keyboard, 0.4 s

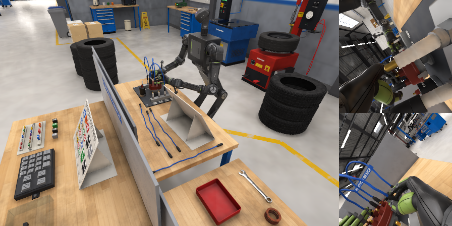R -161 765 1658, 2 -6 -100, -100 -2 -2, 8, tips 19 36 124, 29 58 126, 7 60 127, -10 43 56, -22 42 51. L -125 733 1472, -99 12 -3, 3 5 -100, 26, tips 15 -26 125, 23 -68 126, 6 -67 125, -10 -41 64, -22 -39 60. Base. Camera 1708, 0 59 81, 100 0 0

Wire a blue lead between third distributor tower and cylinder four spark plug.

R> x8 L> a1 f1 s1 x1 ring 0 1 1
